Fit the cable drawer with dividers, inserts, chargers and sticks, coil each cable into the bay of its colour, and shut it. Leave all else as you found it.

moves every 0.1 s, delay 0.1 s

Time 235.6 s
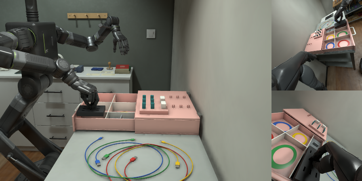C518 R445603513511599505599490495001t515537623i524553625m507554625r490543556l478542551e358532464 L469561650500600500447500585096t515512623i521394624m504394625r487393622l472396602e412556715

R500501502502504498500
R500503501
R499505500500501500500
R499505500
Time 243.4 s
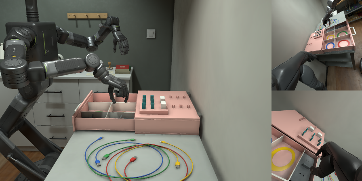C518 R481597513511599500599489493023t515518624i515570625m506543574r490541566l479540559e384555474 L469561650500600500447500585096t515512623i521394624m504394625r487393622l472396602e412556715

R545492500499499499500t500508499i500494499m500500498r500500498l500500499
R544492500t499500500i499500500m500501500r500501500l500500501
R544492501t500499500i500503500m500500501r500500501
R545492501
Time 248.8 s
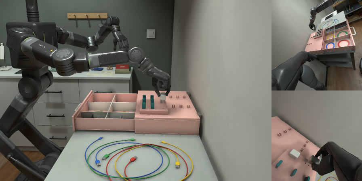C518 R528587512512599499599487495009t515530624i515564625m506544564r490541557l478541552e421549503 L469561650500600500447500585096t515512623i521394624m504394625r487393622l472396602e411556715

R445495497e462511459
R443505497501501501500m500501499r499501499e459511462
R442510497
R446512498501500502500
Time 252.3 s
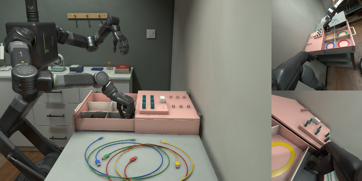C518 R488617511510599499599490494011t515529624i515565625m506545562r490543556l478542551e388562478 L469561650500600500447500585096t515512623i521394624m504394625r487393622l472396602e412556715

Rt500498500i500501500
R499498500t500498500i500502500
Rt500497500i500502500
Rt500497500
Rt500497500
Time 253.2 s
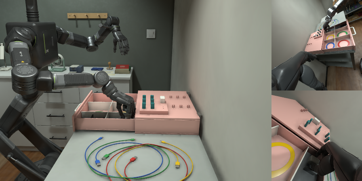C518 R488616511510599499599490494015t515526624i515568625m506545564r490542557l478542552e387561478 L469561650500600500447500585096t515512623i521394624m504394625r487393622l472396602e412556715

R499468501t499493500i500502500m500500506r500499504l501499505
R505458504t500498500m500500503l501499504
R515455508t500502500m500500502r500500502l500500503
R527461514t501503500m500500502r500500502l500500502
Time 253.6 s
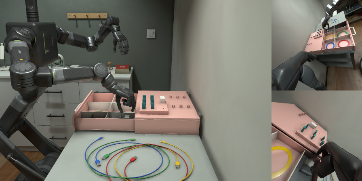C518 R488606511511599499599489494023t514519625i515571625m507544570r490540562l479540557e388558477 L469561650500600500447500585096t515512623i521394624m504394625r487393622l472396602e412556715

R539472519500500501500r500500502
R546484523500500502500m500500502r500500502
R549490524t500501500m500500502r500500502l501500501
R549493525500499501500r500500502
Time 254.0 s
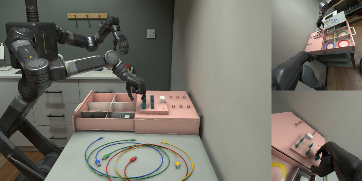C518 R502594517509600499599491494021t515522625i515571625m507544572r490540564l478540559e402556485 L469561650500600500447500585096t515512623i521394624m504394625r487393622l472396602e412556715

R549494524l500499501
R547494524
R543494521500500500500
R532498516
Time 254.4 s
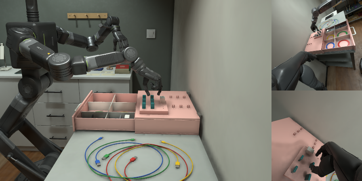C518 R521592527507600500600493495020t515523625i515571625m507544574r490540566l478539560e419553502 L469561650500600500447500585096t515512623i521394624m504394625r487393622l472396602e412556715

R519503509
R508505503
hold
R499500499
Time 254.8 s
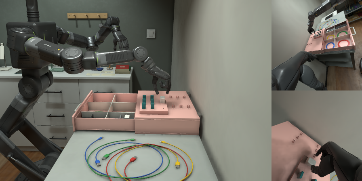C518 R531593531506600500600494495020t515523625i515571625m507544574r490540566l478539560e427550514 L469561650500600500447500585096t515512623i521394624m504394625r487393622l472396602e412556715

hold
hold
R500503500
R500506499
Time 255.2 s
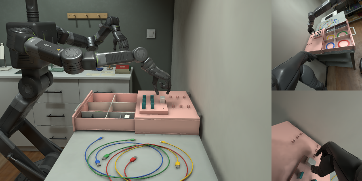C518 R531593531507600500600493495020t515523625i515571625m507544574r490540566l478539560e427550514 L469561650500600500447500585096t515512623i521394624m504394625r487393622l472396602e412556715

R499511499
R499513499
R499513499
R499509500
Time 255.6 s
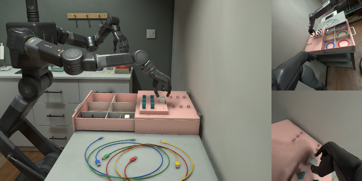C518 R531597531507600500600493495020t515523625i515571625m507544574r490540566l478539560e427551515 L469561650500600500447500585096t515512623i521394624m504394625r487393622l472396602e412556715

R499504500
hold
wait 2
Rt500505500i500495500
hold
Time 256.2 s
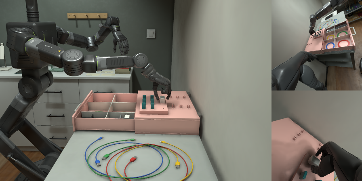C518 R531600531507600500600493495020t515523625i515571625m507544574r490540566l478539560e427552516 L469561650500600500447500585096t515512623i521394624m504394625r487393622l472396602e412556715

Rt500505500i500495500
Rt500505500i500495500
Rt500500499i500495500
Rt500499500i501495500
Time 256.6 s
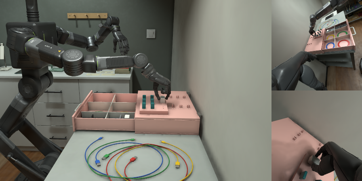C518 R531600531507600500600493495012t515528625i515565626m507544574r490540566l478539560e427552516 L469561650500600500447500585096t515512623i521394624m504394625r487393622l472396602e412556715

Rt500506499i500496499l501500499
Rt501512497i501493497m500500498r500501498l501501498
Rt501517496i501489496m500500497r500500497l501500497
Rt501514496m500500497r500500497l501500497
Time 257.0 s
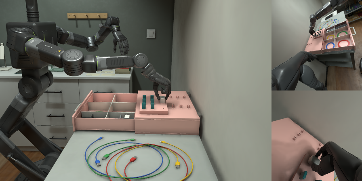C518 R531600531507600500600493495010t515528624i515563625m507544573r490540566l479539559e427552516 L469561650500600500447500585096t515512623i521394624m504394625r487393622l472396602e412556715

Rm500500497r500500497l501500497
Rm500500497r500500497
Rm500500497r500500497l500500498
hold
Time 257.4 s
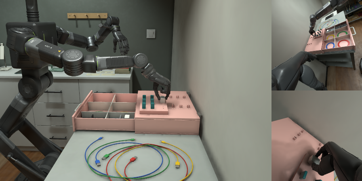C518 R531600531507600500600493495009t515529624i515563625m507544569r490540561l479539555e427552516 L469561650500600500447500585096t515512623i521394624m504394625r487393622l472396602e412556715

Rm500500497r500501497l500500498
hold
R499496500m500500497r500501498l500501498
R499490500
R499478499m500501498r500501498l500501499
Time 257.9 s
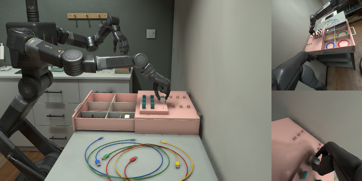C518 R531600531507600500600493495009t515529624i515563625m507544565r490541558l479540553e427552516 L469561650500600500447500585096t515512623i521394624m504394625r487393622l472396602e412556715

R499465499
R491458497e498489488
R478459493r499502499l500501499
R464473487500499500500
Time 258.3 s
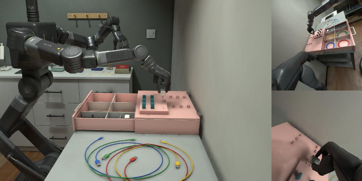C518 R531588531507600500600493495010t515530624i515563625m507545563r490542556l478541552e427548513 L469561650500600500447500585096t515512623i521394624m504394625r487393622l472396602e412556715

R453491483
R447508482
R445515482500500502500
R445517482
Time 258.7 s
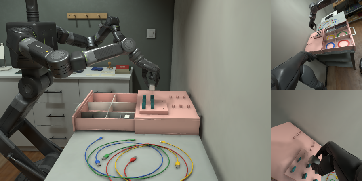C518 R515583525508600499600492495010t515530624i515563625m507545563r490543556l478542551e415551496 L469561650500600500447500585096t515512623i521394624m504394625r487393622l472396602e411556715

R446518483
R446518483501499501500
R447517483
R449518483
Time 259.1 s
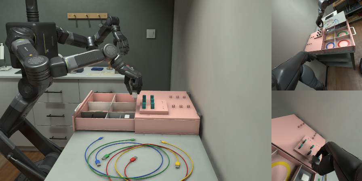C518 R494590519507600499600493496010t515530624i515563625m507545563r490543556l478542551e398554481 L469561650500600500447500585096t515512623i521394624m504394625r487393622l472396602e411556715

R454520485500499502500
R462522488
R472523492
R483524495
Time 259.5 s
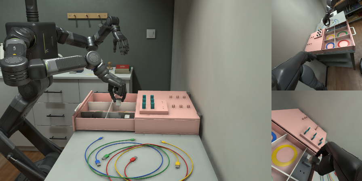C518 R476597513506600499600494497010t515530624i515563625m507545563r490543556l478542551e382551472 L469561650500600500447500585096t515512623i521394624m504394625r487393622l472396602e412556715

R492527498
R497526499
R499522501
R499513500
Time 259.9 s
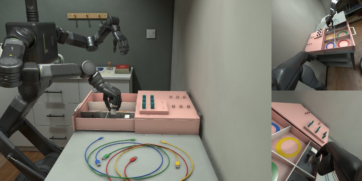C518 R471609511505600500600495497010t515530624i515563625m507545563r490543556l478542551e377554471 L469561650500600500447500585096t515512623i521394624m504394625r487393622l472396602e412556715

hold
hold
hold
hold
hold
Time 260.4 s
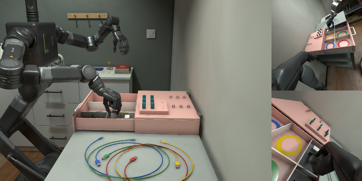C518 R471612511505600500600495497010t515530624i515563625m507545563r490543556l478542551e377554471 L469561650500600500447500585096t515512623i521394624m504394625r487393622l472396602e412556715

R500498501
R501498501
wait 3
R499499501
R498499502500500499500
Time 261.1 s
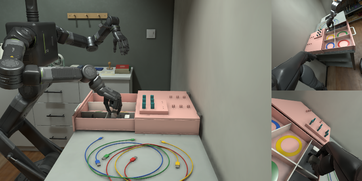C518 R472611511505600500600495497010t515530624i515563625m507545563r490543556l478542551e378554471 L469561650500600500447500585096t515512623i521394624m504394625r487393622l472396602e412556715

R497499503500499498500
R498500502
R499502500
R499504500
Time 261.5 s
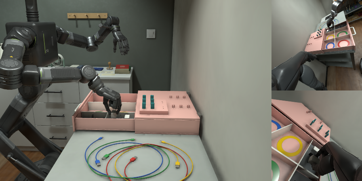C518 R471612512507600500600493498010t515530624i515563625m507545563r490543556l478542551e377554471 L469561650500600500447500585096t515512623i521394624m504394625r487393622l472396602e412556715

R499505500
R499505500
R499505500
R499505501
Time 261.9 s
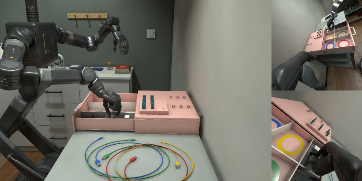C518 R471614512507600500600493497010t515530624i515563625m507545563r490543556l478542551e377555471 L469561650500600500447500585096t515512623i521394624m504394625r487393622l472396602e412556715

R500505501
R500505501
R499505500
R499504500
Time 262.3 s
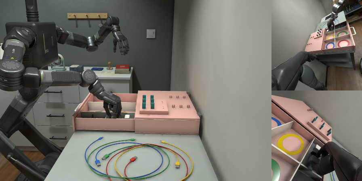C518 R471616512507600500600493498010t515530624i515563625m507545563r490543556l478542551e377556472 L469561650500600500447500585096t515512623i521394624m504394625r487393622l472396602e412556715

R499502500
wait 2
R499499500t500506499i501494499
R499498501t500499500i500499500
Ri500501500
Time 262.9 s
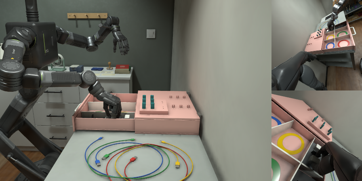C518 R471617512507600500600493498010t515529624i515564625m507545563r490543556l478542551e377556472 L469561650500600500447500585096t515512623i521394624m504394625r487393622l472396602e412556715

Rt500499500i500501500
Rt500499500i500502500
Rt500498500i500502500
hold
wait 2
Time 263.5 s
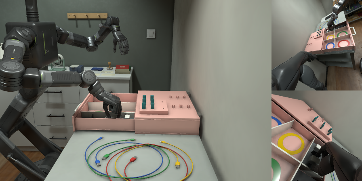C518 R471617512507600500600493498015t515526624i515567626m507545563r490543556l478542551e377556472 L469561650500600500447500585096t515512623i521394624m504394625r487393622l472396602e412556715

hold
R500492500t500501500i500499500
R501485500m500499502r500499501l500499501
R512475499i500500499m500499505r500499502
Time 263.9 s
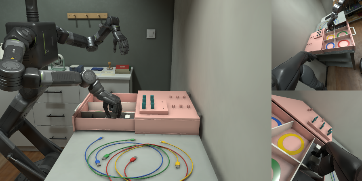C518 R471616512507600500600493498015t515526624i515567626m507545563r490543556l478542551e377556472 L469561650500600500447500585096t515512623i521394624m504394625r487393622l472396602e412556715

R524469499i500501500m499499507r500498506l501498505
R539465498500501500500m499500505r500499504l501499504
R547465498m500501504r500497504
R550466498500501500500m500500502r500499505l500500502
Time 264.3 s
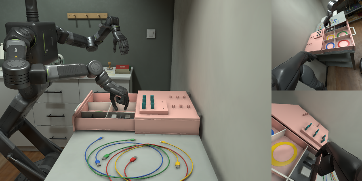C518 R482604511507600500600493497014t515526624i515568626m506544570r490541561l478540555e383555474 L469561650500600500447500585096t515512623i521394624m504394625r487393622l472396602e412556715

R550466498500501500500m500500502
R547469497500501500500m500500502r500501503l500500502
R541475498500501500500m500500502
R527488499m500500502l501500502
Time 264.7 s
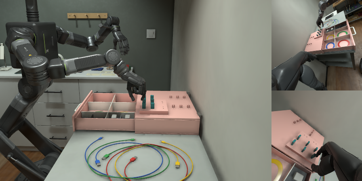C518 R502592510505600500600495496014t515527624i515568626m506544573r490540565l478540557e399554482 L469561650500600500447500585096t515512623i521394624m504394625r487393622l472396602e412556715

R513501500
R503506499
hold
hold
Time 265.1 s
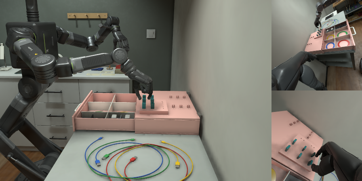C518 R507592510506600500600494495014t515527624i515568626m506544574r490540566l479539559e406553487 L469561650500600500447500585096t515512623i521394624m504394625r487393622l472396602e412556715

hold
R499502501
R499506501
R499511501
R499514500
